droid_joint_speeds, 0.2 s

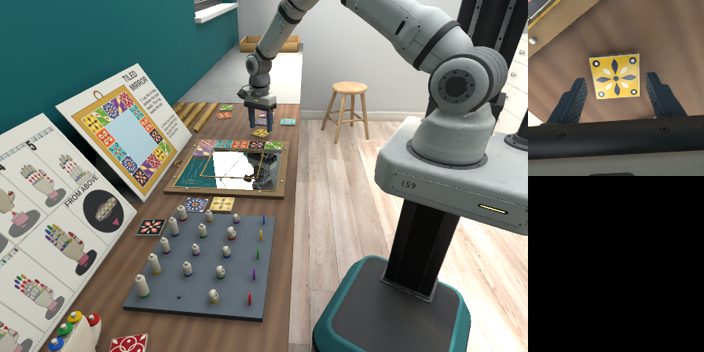R joints 101 55 84 0 41 -101, -63 -607 33, 0 1 -100, -1 -100 -1, 66. Torso joints 505. Base. Camera 822 42 502, -69 -50 -53, -57 82 -3

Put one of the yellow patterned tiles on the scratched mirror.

[0.00, 0.09, -0.02, 0.00, -0.07, 0.00, 0.40, 0.000, 0.000, 0.000, 0.00]
